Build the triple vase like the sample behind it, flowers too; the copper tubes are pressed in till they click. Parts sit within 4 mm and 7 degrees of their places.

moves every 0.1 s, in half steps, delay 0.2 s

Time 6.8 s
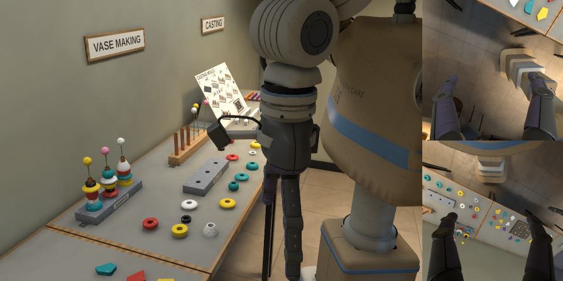C521 R528518433500600500502500400127t500426646i500574647e548478484 L520565347500600500497500600126t500575646i500426647e572473332

R512504499498502494500
R519508495496506485500
R530512489493510478500
R540512486491512469500e472524507
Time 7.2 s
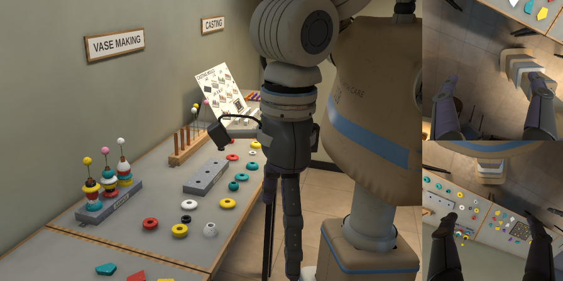C521 R530520431507600498500498400127t500426646i500574647e547479484 L520565347500600500497500600126t500575646i500426647e572473332

R553510484489514460500e463530508
R561506483490518452500e459536512
R569498482491522443500e455542514
R575486482494524434500e452550517
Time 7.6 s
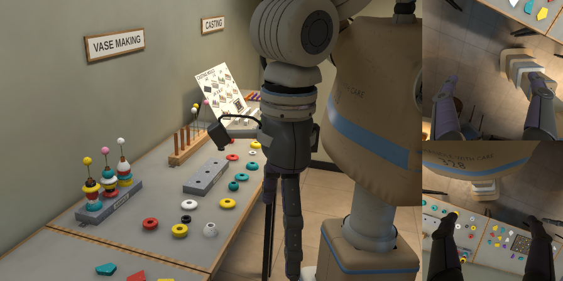C521 R542522427536593489486493401127t500426646i500574647e541484486 L520565347500600500497500600126t500575646i500426647e572473332

R576472484498524426500e449558517
R572462485505526418500e449568517
R565452482514530411500e450580514
R556440477524530400500
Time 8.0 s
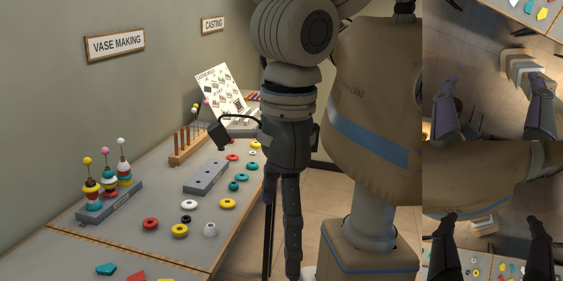C521 R558515422575562479468507406127t500426646i500574647e532494490 L520565347500600500497500600126t500575646i500426647e572473332

R538432473534528395500
R517426469542524388500
R491424469550518382500
R463426468557510377500
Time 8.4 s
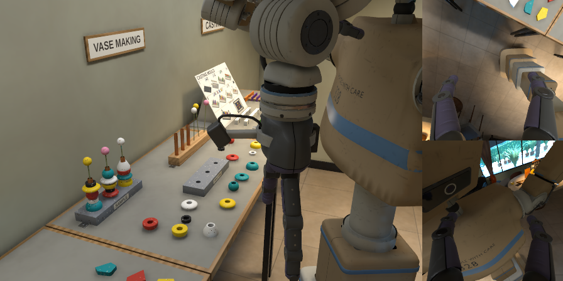C521 R564502416595511471470548418127t500426646i500574647e523513492 L520565347500600500497500600126t500575646i500426647e572473332

R435436469560500375500
R413454469560492375500
R395476470557484372500
R382502473554476371500e530638509
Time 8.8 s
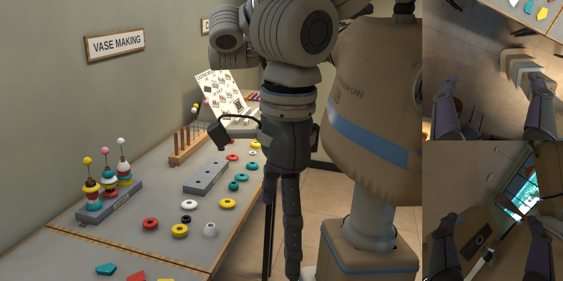C521 R551487409574446460529580447127t500426646i500574647e521538494 L520565347500600500497500600126t500575646i500426647e572473332

R373532477552470371500e546640510
R368564481546464368500e558636513
R363590500537460365500e570626522
R352602547518462367500e570610542
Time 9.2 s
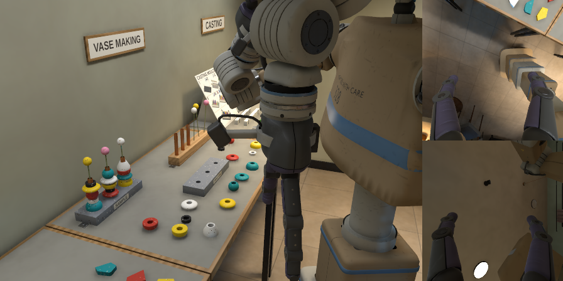C521 R523492404518419444594532484127t500426646i500574647e529566496 L520565347500600500497500600126t500575646i500426647e572473332

R338596611496468371500e564590569
R343580666474478386500e553566588
R362566697457484399500e549546596
R390556704448490414500e548532592
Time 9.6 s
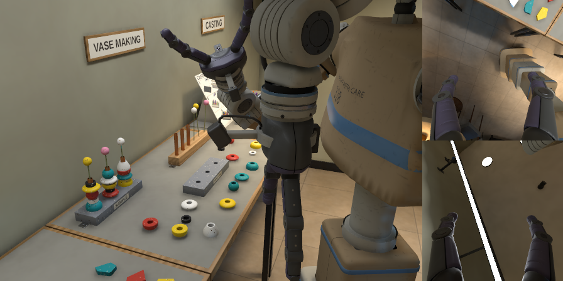C521 R490512423461429442584446510127t500426646i500574647e542585510 L520565347500600500497500600126t500575646i500426647e572473332

R416552708438492424500e550524590
R439548705433494433500e552518583
R456548694429496441500e554512572
R463558691424498445500e558512561
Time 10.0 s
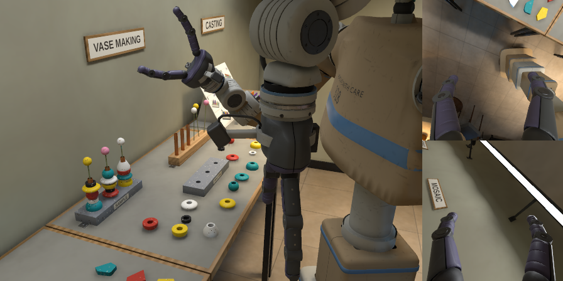C521 R470524465427441464543421543127t500426646i500574647e553590529 L520565347500600500497500600126t500575646i500426647e572473332

R466578681423504443500e563516542
R469604666428510437500e565522518
R480624647434516435500e565524502
R497634636439522438500e563524494
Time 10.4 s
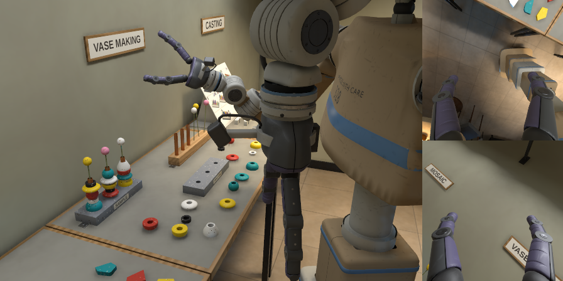C521 R462541503407465491513442581127t500426646i500574647e567593540 L520564347500600500497500600126t500575646i500426647e572473332

R517630629444528445500e561520490
R535624623449530448500e557516491
R548614614454532454500e552512492
R556600601462534461500e545510493 L503498500
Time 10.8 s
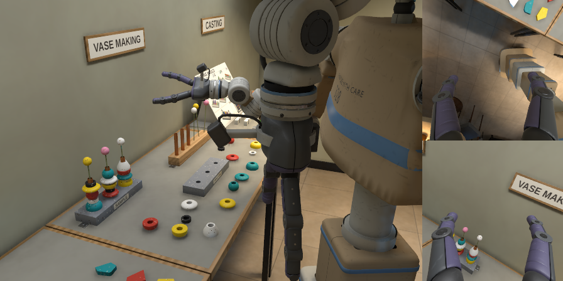C521 R465570531401506513511475596127t500426646i500574647e581597540 L520565347500600500497500600126t500575646i500426647e572473332

R559584589467532467500e538506493
R557570577473530472500
R557558567477528477500
R550546555482524481500
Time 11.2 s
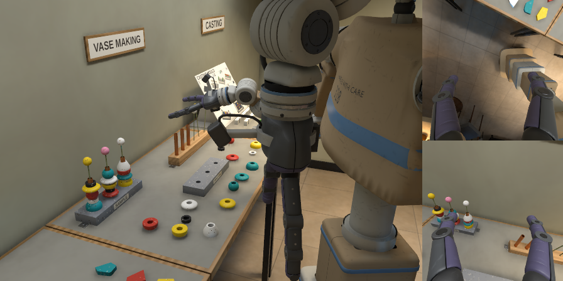C521 R477590550411534529529494596127t500426646i500574647e591598539 L520565347500600500497500600126t500575646i500426647e572473332

R539532540487518487500
R525518526493512491500
R515508513496506495500
hold
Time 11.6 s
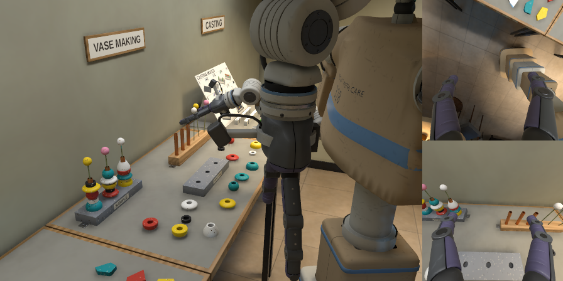C521 R485598559419546536541500591127t500426646i500574647e595598539 L520565347500600500497500600126t500575646i500426647e572473332

R502498503500502500500
hold
hold
R491506515499500498500t500509500i500491500
